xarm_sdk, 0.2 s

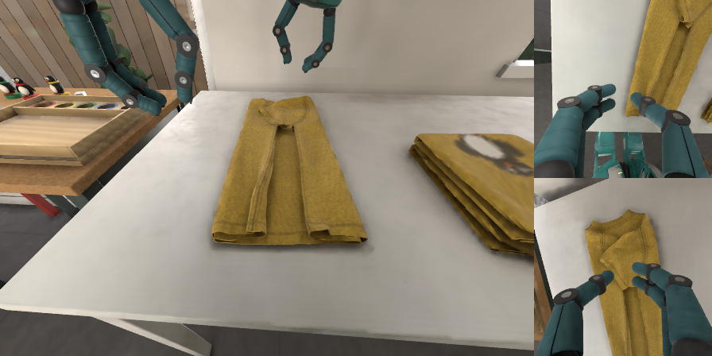R 640 -36 141, 31 14 -94, -13 -97 -19, 25, tips 0 -21 145, 12 21 146, -12 20 147. L 415 137 139, 11 -18 -98, 16 -97 20, 20, tips 0 19 145, 12 -18 147, -12 -18 146. Base. Head 3 42. Camera 188 4 214, 74 4 -67, 5 -100 0
right.set_servo_cartesian([640.1, -35.9, 140.8, -168.6, -16.2, -11.1])
right.set_gripper_position(166)
right.move_thumb(0.0, -21.4, 145.4)
right.move_index(11.5, 20.5, 146.2)
right.move_middle(-11.5, 20.3, 146.8)
left.set_servo_cartesian([415.4, 137.2, 139.1, 168.6, -4.3, 10.2])
left.set_gripper_position(135)
left.move_thumb(0.0, 19.2, 145.4)
left.move_index(11.5, -17.9, 146.9)
left.move_middle(-11.5, -18.1, 146.5)
base.move(0.0, 0.0, 0.0)
head.move(3.1, 42.1)

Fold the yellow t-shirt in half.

right.set_servo_cartesian([638.0, -43.5, 143.0, -168.8, -15.8, -11.8])
right.set_gripper_position(165)
right.move_thumb(0.0, -21.6, 145.5)
right.move_index(11.5, 20.4, 146.2)
right.move_middle(-11.5, 20.2, 146.6)
left.set_servo_cartesian([419.7, 141.8, 140.4, 169.2, -4.5, 10.5])
left.set_gripper_position(136)
left.move_thumb(0.0, 19.4, 145.4)
left.move_index(11.5, -17.8, 147.0)
left.move_middle(-11.5, -18.5, 146.5)
base.move(0.1, 0.0, 0.0)
